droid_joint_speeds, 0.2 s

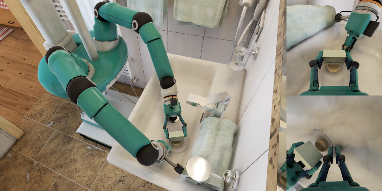R joints 24 62 52 10 64 -12, 622 -328 29, 10 46 -88, -27 -84 -47, 6. L joints -25 83 64 119 28 25, 639 -272 71, 44 -83 -35, -89 -46 -2, 59. Torso joints 493. Camera 736 -598 797, -34 51 -79, 90 41 -12

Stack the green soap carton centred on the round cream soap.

[0.00, 0.00, 0.00, 0.00, 0.00, 0.00, 1.00, 0.01, 0.03, -0.04, -0.03, 0.00, 0.03, 0.44, 0.000]
